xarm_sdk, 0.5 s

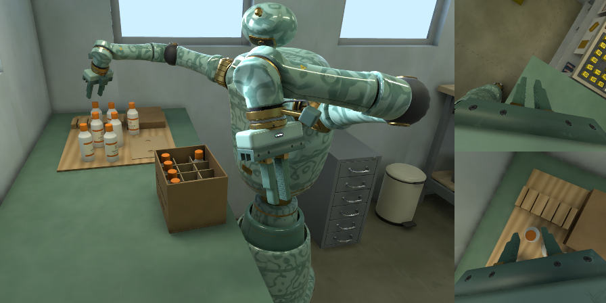R 510 -637 188, 17 -42 -89, -93 -37 0, 44. L 457 487 294, -1 35 -94, 100 0 -1, 16. Base. Camera 819 862 617, -50 -75 -43, -84 54 4
right.set_servo_cartesian([510.0, -637.5, 188.3, -180.0, -26.6, -68.4])
right.set_gripper_position(344)
left.set_servo_cartesian([457.0, 486.6, 294.1, -179.3, -20.4, 89.7])
left.set_gripper_position(124)
base.move(0.0, 0.0, 0.0)

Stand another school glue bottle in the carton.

right.set_servo_cartesian([510.7, -637.2, 179.6, -179.9, -26.8, -68.3])
left.set_servo_cartesian([456.9, 486.8, 294.2, -179.3, -20.4, 89.7])
base.move(0.0, 0.2, 0.0)
